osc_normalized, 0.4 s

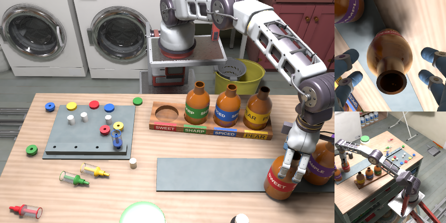R 1019 241 153, 5 1 -100, 89 -46 4, 87, tips 19 -52 147, 18 51 146, -18 52 146, -18 -52 146. Base. Camera 1468 -141 862, -68 6 -73, 8 100 1

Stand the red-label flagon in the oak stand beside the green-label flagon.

[0.003, -0.002, -0.207, -0.014, 0.026, 0.003, -0.13, 0.000, 0.059, 0.000, 0.000, -0.046, 0.000, 0.000, -0.037, 0.000, 0.000, 0.046, 0.000, 0.000, 0.000, 0.000]
